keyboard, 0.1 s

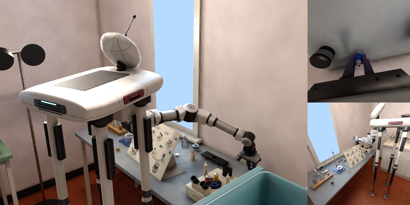R 553 991 1595, 21 96 17, -61 0 79, 23. Base. Camera 1026, -1 33 94, 100 3 0

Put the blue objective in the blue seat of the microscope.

> a1 r13 s1 e1 x6
